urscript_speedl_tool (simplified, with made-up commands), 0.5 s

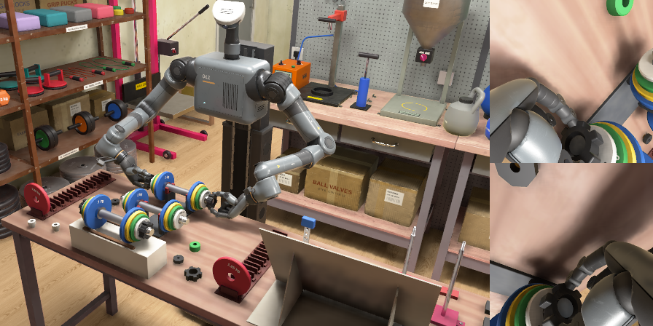R -337 893 1666, 87 0 -49, 15 95 27, 23, tips 16 18 123, 26 70 125, 6 45 63, -14 42 57. L -72 895 1520, -89 -1 46, 14 -96 24, 23, tips 16 -17 123, 26 -69 125, 6 -45 63, -14 -43 56. Base. Camera 972, 2 43 90, 100 -5 0

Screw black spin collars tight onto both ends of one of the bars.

right: speedl(in_tool([0.000, 0.000, -0.006, 0.00, 0.00, 0.00]), a=5)
right: rq_move(185)
right: set_thumb([-0.007, -0.041, 0.006])
right: set_index([0.002, 0.041, 0.010])
right: set_middle([0.000, 0.000, 0.000])
right: set_ring([0.000, 0.000, 0.000])
left: speedl(in_tool([0.000, 0.000, -0.002, 0.00, 0.00, 0.00]), a=5)
left: rq_move(185)
left: set_thumb([-0.008, 0.040, 0.006])
left: set_index([0.002, -0.041, 0.010])
left: set_middle([0.000, 0.000, 0.000])
left: set_ring([0.000, 0.000, 0.000])
set_base([0.000, 0.000, 0.000])
